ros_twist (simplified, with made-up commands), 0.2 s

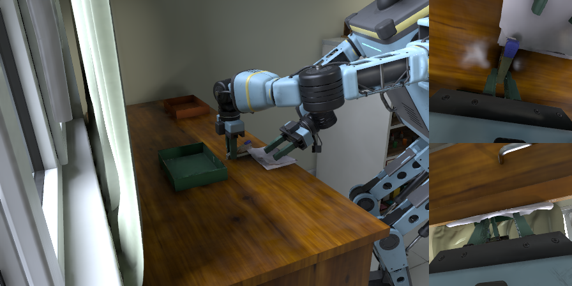R 493 126 16, 82 37 -44, -41 91 0, 50. L 622 126 16, 0 -1 -100, -41 91 -1, 16. Base. Camera 583 1176 492, 8 -92 -38, -100 -6 -6

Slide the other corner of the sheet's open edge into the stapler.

right_twist: {linear: {x: 0.023, y: -0.048, z: 0.001}, angular: {x: 0.00, y: 0.00, z: 0.00}}
right_gripper: {position: 0.050}
left_twist: {linear: {x: 0.000, y: 0.000, z: 0.000}, angular: {x: 0.00, y: 0.00, z: 0.00}}
left_gripper: {position: 0.010}
cmd_vel: {linear: {x: 0.000, y: 0.000}, angular: {z: 0.00}}
